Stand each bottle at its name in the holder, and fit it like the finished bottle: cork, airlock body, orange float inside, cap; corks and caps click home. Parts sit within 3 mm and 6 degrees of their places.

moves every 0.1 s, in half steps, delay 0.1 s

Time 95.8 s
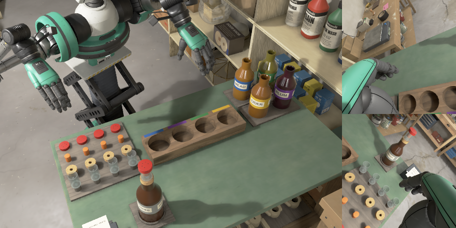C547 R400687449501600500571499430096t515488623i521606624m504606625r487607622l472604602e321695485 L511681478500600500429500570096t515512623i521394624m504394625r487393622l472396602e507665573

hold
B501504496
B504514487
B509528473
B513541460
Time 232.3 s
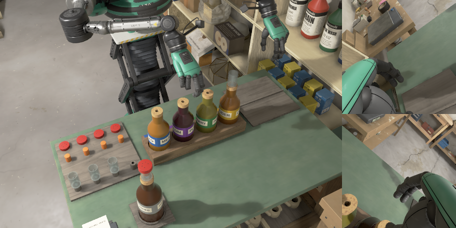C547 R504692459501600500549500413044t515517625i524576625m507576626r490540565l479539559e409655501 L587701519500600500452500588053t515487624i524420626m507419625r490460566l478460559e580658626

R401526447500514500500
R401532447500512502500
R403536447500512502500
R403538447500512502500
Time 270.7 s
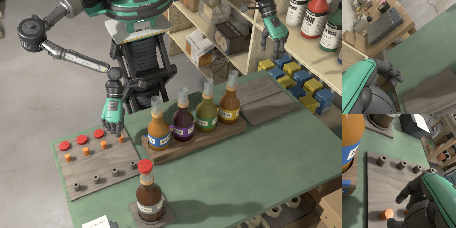C547 R441746463500600501489501401017t515524624i515569625m506544574r490540566l479539559e367671513 L587701519500600500452500588053t515487624i524420626m507419625r490460566l478460559e580658626

R496536504t500504500i500496500m500500499r500500499
R498526502t500502500i500498500m500500499r500501500
R500512500t500503499i500497499r500500499
Rt500499500i499500500m500500501r500500501
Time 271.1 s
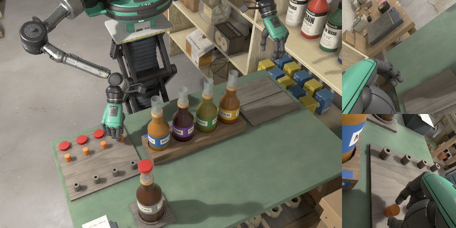C547 R441753463500600501489501401013t515527624i515567625m506543574r490540566l479539559e367674513 L587701519500600500452500588053t515487624i524420626m507419625r490460566l478460559e580658626

Rm500500501
R500500500t500502501i500497501
Ri501495500
Rt500504500i501494500
Rt499505500i500494500
Rt499505500i500494500
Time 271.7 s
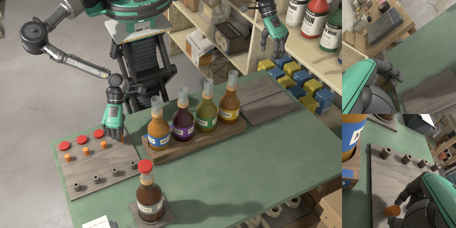C547 R441753463500600501489501401009t516529625i516563626m506543574r490540567l479539559e367674513 L587701519500600500452500588053t515487624i524420626m507419625r490460566l478460559e580658626

Rt500504499i500496498m500500499r500500499
Ri501496498m500500497r500500497l500500498
Rt501504498
Rm500500497r500500497l501500497
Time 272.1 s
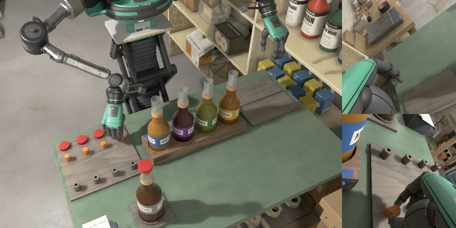C547 R441753463500600501489501401007t515530625i516561625m506544573r490540565l478539558e367674513 L587701519500600500452500588053t515487624i524420626m507419625r490460566l478460559e580658626

Rm500500497r500500497
hold
R500498500m500500498r500501498l500501499
R500492500
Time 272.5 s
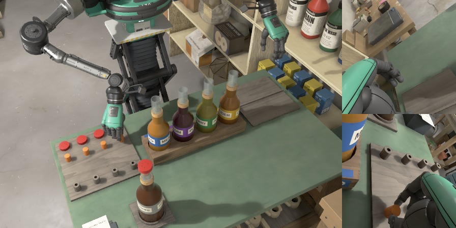C547 R441753463500600501489501401007t515530624i516561625m507544569r490540562l479539556e367674513 L587701519500600500452500588053t515487624i524420626m507419625r490460566l478460559e580658626

R500484500
R504470502500498500500
R508456506500496500500e494480500
R521440515500492500500
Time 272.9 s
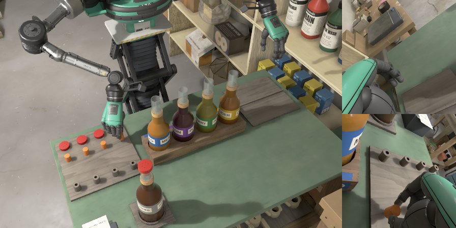C547 R441748464500600500490500401007t515530624i516561625m507544569r490541561l479540555e366672513 L587701519500600500452500588053t515487624i524420626m507419625r490460566l478460559e580658626

R535426526500488500500
R552418535500482500500
R564414539500480500500
R574416540500478500500
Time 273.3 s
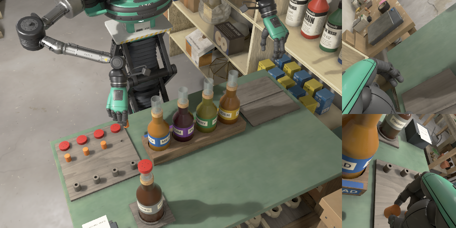C547 R451732470500600500501500400007t515530624i516561625m507544569r490541561l479540555e368668512 L587701519500600500452500588053t515487624i524420626m507419625r490460566l478460559e580658626

R578416538502478500500e539472476
R584420535502478500500e552470473
R587422531500478500500e558474473
R591426529500480500500e563476473
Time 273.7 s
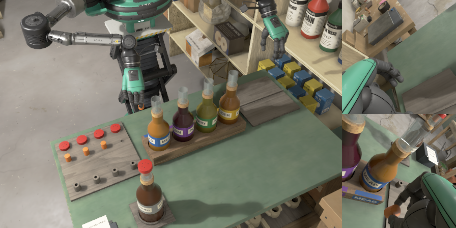C547 R465718476500600500514500401007t515530624i516561625m507544569r490541561l479540555e374664508 L587701519500600500452500588053t515487624i524420626m507419625r490460566l478460559e580658626

R591428527500480500500e571474476
R595430525500480500500e579474478
R597434523500478498500e579472484
R601438521500478498500
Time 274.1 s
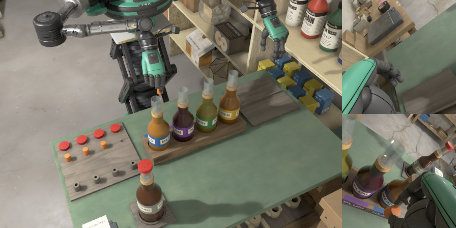C547 R486703481499600500530500405007t515530624i516561625m507544569r490541561l479540555e392658502 L587701519500600500452500588053t515487624i524420626m507419625r490460566l478460559e580658626

R603438517500478498500
R603448515500478500500
R606448512500478500500
R610454508500478498500e594474511
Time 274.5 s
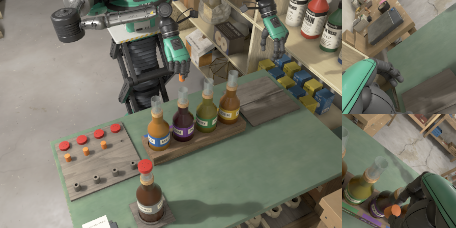C547 R506691484499600500544501410007t515530624i516561625m507544569r490541561l479540555e410653501 L587701519500600500452500588053t515487624i524420626m507419625r490460566l478460559e580657626

R612458504500478498500
R612466500498476498500
R612472496498474498500
R609484490500476498500
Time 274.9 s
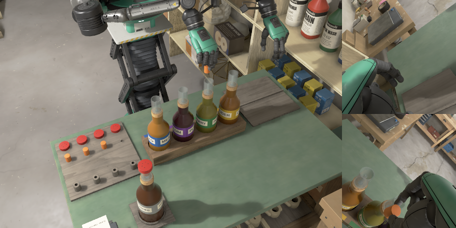C547 R529684484499600501559501419007t515530624i516561625m507544569r490541561l479540555e430650505 L587701519500600500452500588053t515487624i524420626m507419625r490460566l478460559e580658626

R597490485500478498500
R573498486498482498500
R547502490498488498500e541492526 Le500502500
R520502493
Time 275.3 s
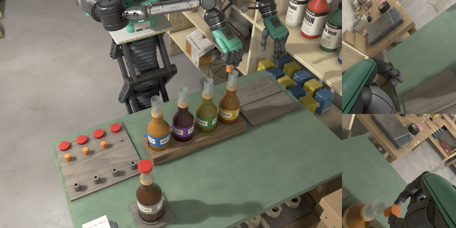C547 R545683482499600501568501427007t515530624i516561625m507544569r490541561l479540555e445650512 L587701519500600500452500588053t515487624i524420626m507419625r490460566l478460559e580658626

hold
hold
hold
hold
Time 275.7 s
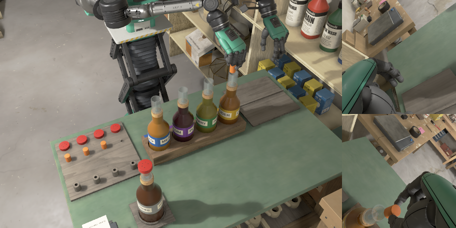C547 R545683482500600501569500427007t515530624i516561625m507544569r490541561l479540555e445649513 L587701519500600500452500588053t515487624i524420626m507419625r490460566l478460559e580658626

R502502502
R502504504498500500500
R503508510498500502500
R505512512498500502500
R507518512498500502500
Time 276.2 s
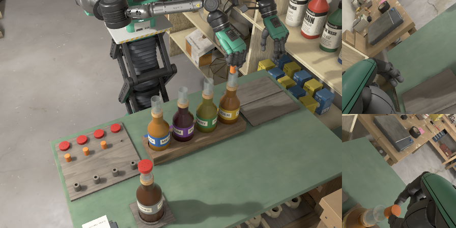C547 R546684483499600500569500427007t515530624i516561625m507544569r490541561l479540555e446649513 L587701519500600500452500588053t515487624i524420626m507419625r490460566l478460559e580658626

R504522508498500502500
R502522506
R500520502
R498516500
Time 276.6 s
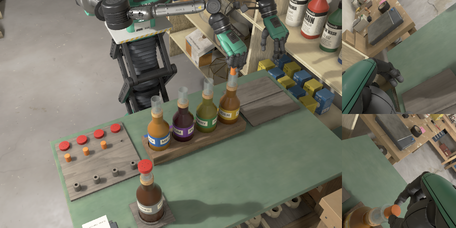C547 R547689484498600498569500427007t515530624i516561625m507544569r490541561l479540555e446651513 L587701519500600500452500588053t515487624i524420626m507419625r490460566l478460559e580658626

R498512500
hold
hold
R500500500
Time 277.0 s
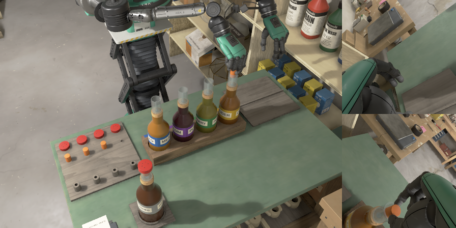C547 R547691484498600498569500427007t515530624i516561625m507544569r490541561l479540555e446652513 L587701519500600500452500588053t515487624i524420626m507419625r490460566l478460559e580658626

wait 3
R502500502
hold
Rt501503500i500497499
Rt500501500i500499500
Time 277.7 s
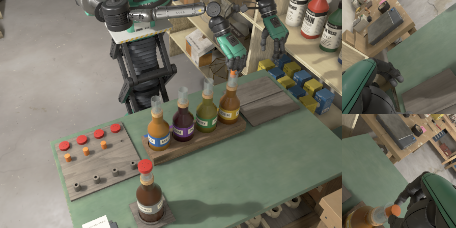C547 R547691484498600499569500427007t515530624i516561625m507544569r490541561l479540555e446652513 L587701519500600500452500588053t515487624i524420626m507419625r490460566l478460559e580658626

Rt500499500i500501500
Ri500502500
Rt500498500i500502500
Rt500498500i500503500
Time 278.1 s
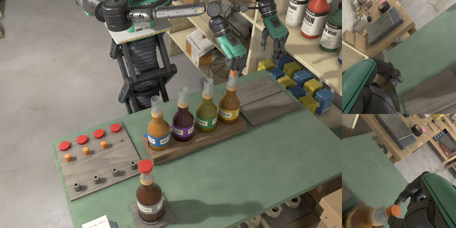C547 R547691484498600499569500427009t516529624i516562625m507544569r490541561l479540555e446652513 L587701519500600500452500588053t515487624i524420626m507419625r490460566l478460559e580658626

Rt500497500i500503500
Rt500499500i500504500
Rm500500502r500500502l500500502
Rr500499503
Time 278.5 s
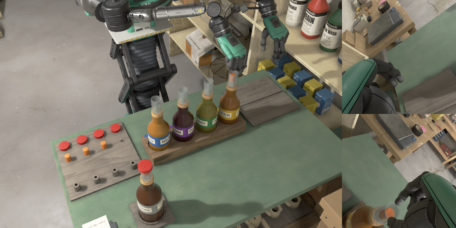C547 R547691484498600499569500427013t515526624i516566625m507544569r490541561l479540555e446652513 L587701519500600500452500588053t515487624i524420626m507419625r490460566l478460559e580658626

Ri499501500m500500502
Rm500500502r500500502l500500502
Rm500500502r500500502
Rm500500502
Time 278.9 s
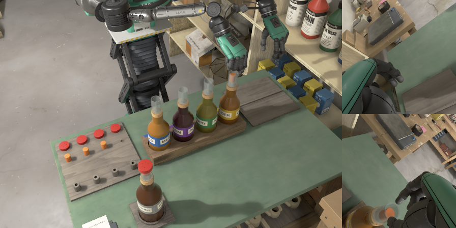C547 R547691484498600499569500427014t515527624i515567625m507544571r490540564l478540558e446652513 L587701519500600500452500588053t515487624i524420626m507419625r490460566l478460559e580658626

Rm500500502l500499501
hold
R494496500
R486490501500502500500l501500500
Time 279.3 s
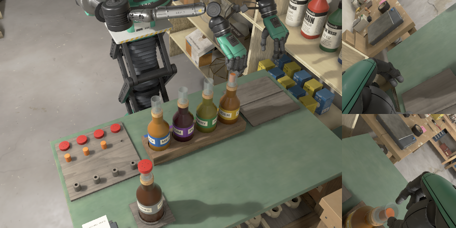C547 R547691484498600499569500427014t515527624i515568625m507543573r490540566l478539559e446652513 L587701519500600500452500588053t515487624i524420626m507419625r490460566l478460559e580658626

R466484504500508500500t499498500i500502500
R440478507500514500500
R412480505500520500500e420482462
R392488502500524500500t500499500e406480461
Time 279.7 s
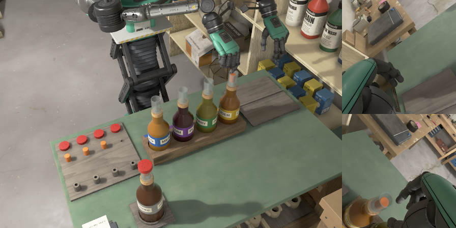C547 R536687485499600498562500422016t515525624i515569625m507544574r490540566l479539559e436649508 L587701519499600500452500588053t515487624i524420626m507419625r490460566l478460559e580658626

R382500498502524500500
R380508494502524500500
R382518488502522500500
R385526484502522502500
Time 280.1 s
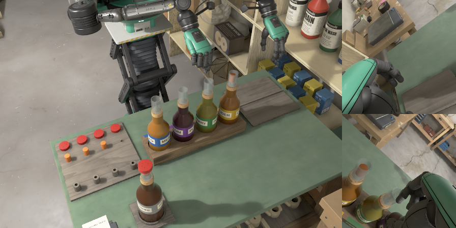C547 R513689485499600499549499413017t515525624i515569625m507544574r490540566l479539559e416649502 L587701519500600500452500588053t515487624i524420626m507419625r490460566l478460559e580658626

R385534480502520502500e402514491
R387540478502520502500e402512499 Le500498500
R387544476502520502500e404516505
R391540474500520500500e407518511
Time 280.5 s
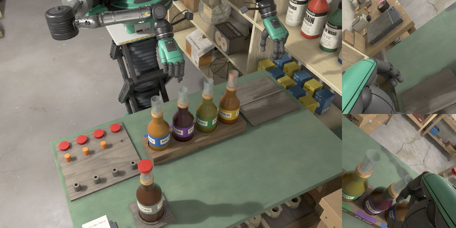C547 R491695481499600499536499407017t515525624i515569625m507544574r490540566l479539559e396652502 L587700519500600500452500588053t515487624i524420626m507419625r490460566l478460559e580658626

R393554474502518500500e411528515
R395556470500518502500e413526521 Le500504500
R400554467500518502500e421524526
R402556467500518500500e420518532
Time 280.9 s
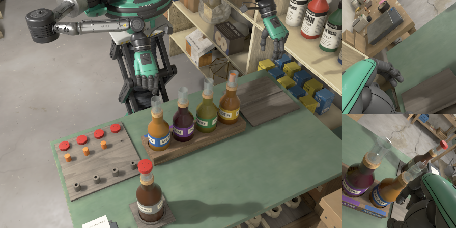C547 R470706475499600499524499403017t515525624i515569625m507544574r490540566l479539559e378657506 L587700519500600500452500588053t515487624i524420626m507419625r490460566l478460559e580658626

R402564469502518500500
R404562465500518500500
R408566463500520500500
R410570463500520500500
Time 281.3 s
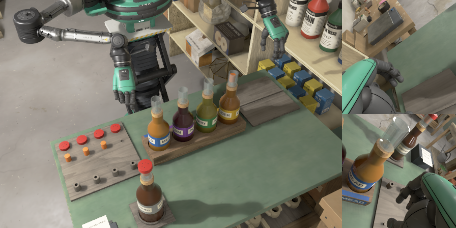C547 R451719469500600500511500401017t515525624i515569625m507544574r490540566l479539559e365662513 L587701519500600500452500588053t515487624i524420626m507419625r490460566l478460559e580658626

R412570461500520502500
R414574461500520502500
R422574462500520500500
R430572464500518500500
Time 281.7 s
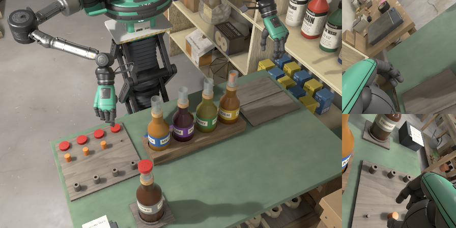C547 R436732462499600500499500400017t515525624i515569625m507544574r490540566l479539559e359665518 L587701519500600500452500588053t515487624i524420626m507419625r490460566l478460559e580658626

R444560469500514500500e492506508
R461542478498510500500
R481522487498508500500
R492508496
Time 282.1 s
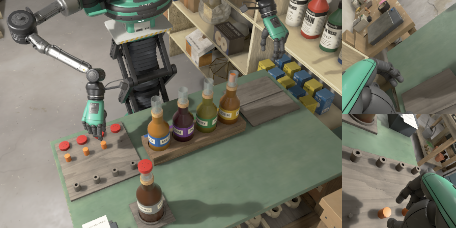C547 R425743456500600500489500401017t515525624i515569625m507544574r490540566l479539559e357667520 L587701519500600500452500588053t515487624i524420626m507419625r490460566l478460559e580659626

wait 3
R500500500
hold
R500506500
R500516500
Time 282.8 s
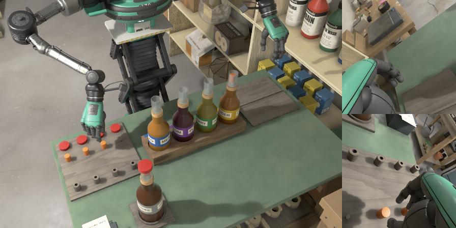C547 R425743456499600500488500401017t515525624i515569625m507544574r490540566l479539559e357667520 L587701519500600500452500588053t515487624i524420626m507419625r490460566l478460559e580658626

R500530498
R500542498
R500542498t500502500i500498500
R500532500t500505499i500496499m500500498r500500498l500500499
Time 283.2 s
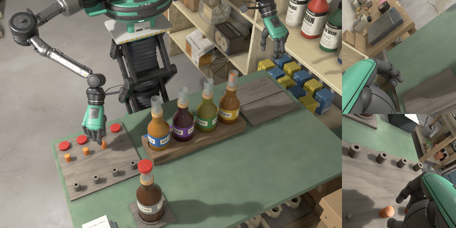C547 R425748456499600500489500401017t515525624i515569625m507544574r490540566l479539559e358668519 L587701519500600500452500588053t515487624i524420626m507419625r490460566l478460559e580658626

R500518500t500502500i500499500m500500501r499500500l500499500
Rt500504499i500496499m500500499r500500499l500500499
Rt501500500i500499500m499500501r500500501l500500501
Rt500498500i500500501
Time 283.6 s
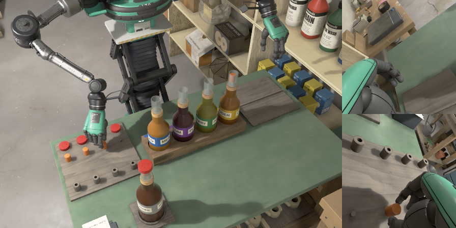C547 R425753456499600500488500401011t515529624i515566625m507543573r490540565l479539559e359670518 L587701519500600500452500588053t515487624i524420626m507419625r490460566l478460559e580658626

Rt500502501i500498501m500500501r500500501
Ri500496500m500500501
Rt500504500i500494499
Rt500505500i501494500
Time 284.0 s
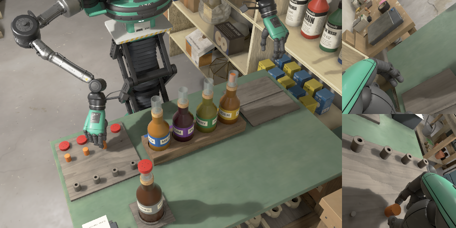C547 R425753456499600500488500401010t515529625i515565626m506543574r490540566l479539560e359670518 L587701519500600500452500588053t515487624i524420626m507419625r490460566l478460559e580658626

Rt500501500i500499500
Rt500505499i500496499m500500499r500500499l500500499
R500500500m500500497r500500497l500500497
Rt500507498i501494498
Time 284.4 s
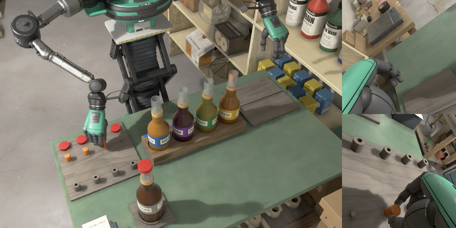C547 R425753456499600500488500401007t515531625i515562626m506543574r490540565l479539559e359670518 L587701519500600500452500588053t515487624i524420626m507419625r490460566l478460559e580658626

Rm500500497r500500497
Rm500500497r500501498l500501498
hold
R500498500
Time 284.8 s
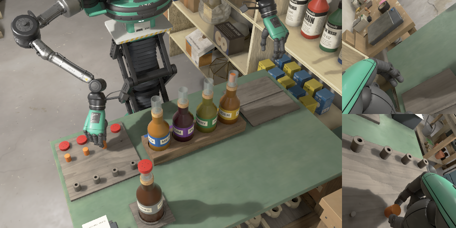C547 R425753456499600500488500401006t515532624i516562625m506544569r490541562l478540556e359670518 L587701519500600500452500588053t515487624i524420626m507419625r490460566l478460559e580658626

R500494500
R500486500
R504470502500498500500
R512454509500496500500
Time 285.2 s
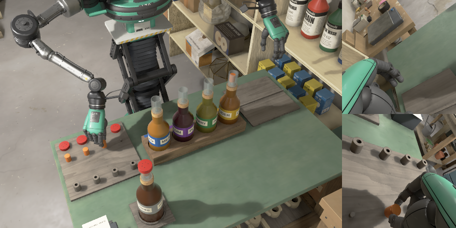C547 R425752456499600500489500401006t515532624i516562625m506544569r490541561l478540555e359670518 L587701519500600500452500588053t515487624i524420626m507419625r490460566l478460559e580658626

R529440520500492500500
R544432530500488500500
R562424539500484500500e509476490
R574420542500482500500e519478483
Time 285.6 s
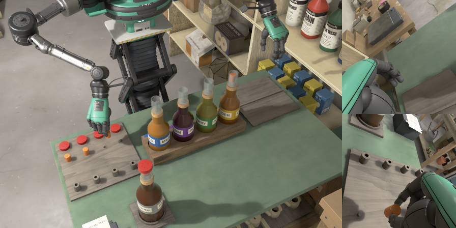C547 R433738461500600500496500400006t515532624i516562625m506544569r490541561l478540555e358666519 L587701519500600500452500588053t515487624i524420626m507419625r490460566l478460559e580658626

R584418542502480500500e525478477
R586420539502480500500
R588422535502482500500
R592422531500482498500
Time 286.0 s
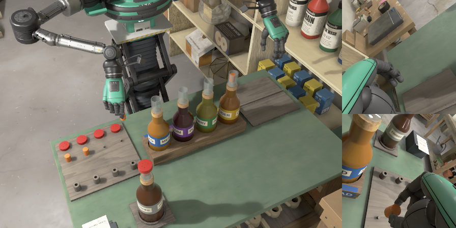C547 R450722469499600500510500400006t515532624i516562625m506544569r490541561l478540555e365662513 L587701519500600500452500588053t515487624i524420626m507419625r490460566l478460559e580658626

R595424529500482498500
R595424525500482500500
R597426523500482500500e574468468
R599428519500480500500e578462472
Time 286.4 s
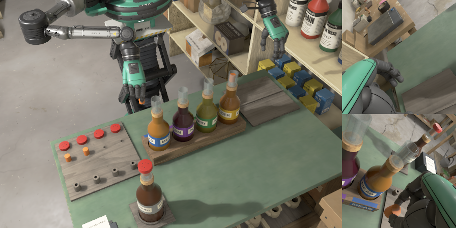C547 R469707474499600500522500402006t515532624i516562625m506544569r490541561l478540555e378658506 L587701519500600500452500588053t515487624i524420626m507419625r490460566l478460559e580658626

R601430515500480500500
R602434511502480500500
R606438508500480498500
R608442504500478498500
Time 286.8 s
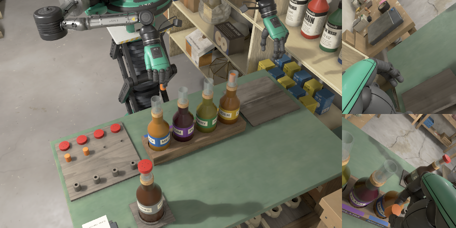C547 R490693476499600501536501407006t515532624i516562625m506544569r490541561l478540555e395652502 L587701519500600500452500588053t515487624i524420626m507419625r490460566l478460559e580658626

R610448500500478498500
R611456492500476498500t501505499i500495499m500500499r500501499e596480503
R607470486500476498500e592486509
R597480479498476498500e583492512
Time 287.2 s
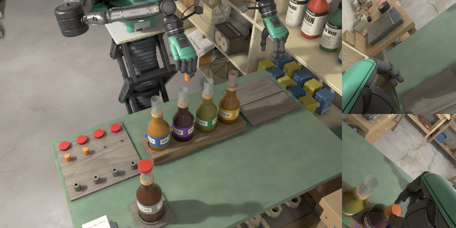C547 R512684475499600501550501414006t516532624i515562626m506544568r490541561l478540555e414648502 L587700519500600500452500588053t515487624i524420626m507419625r490460566l478460559e580658626

R573494482498482498500
R547498484498488498500
R519500491
R504500496
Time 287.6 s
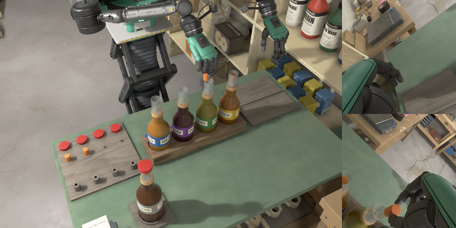C547 R523683472500600501558501419006t516532624i515562626m506544568r490542561l478540555e424648504 L587701519500600500452500588053t515487624i524420626m507419625r490460566l478460559e580658626

hold
hold
hold
R502502502
R502504506498500500500
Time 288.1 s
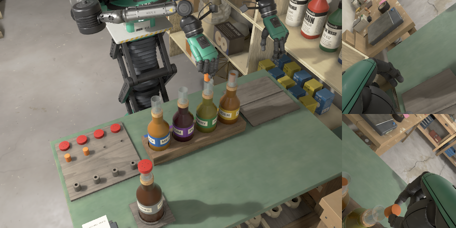C547 R523683472500600500558500419006t516532624i515562626m506544568r490542561l478540555e424648504 L587701519500600500452500588053t515487624i524420626m507419625r490460566l478460559e580658626

R503508510
R505512512496500498500
R505518512
R504522508
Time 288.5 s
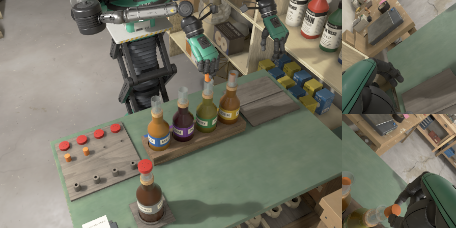C547 R524685473501600498558498419006t516532624i515562626m506544568r490542561l478540555e424649503 L587701519500600500452500588053t515487624i524420626m507419625r490460566l478460559e580658626

R502522504
R500522502
R500516500
R498512500
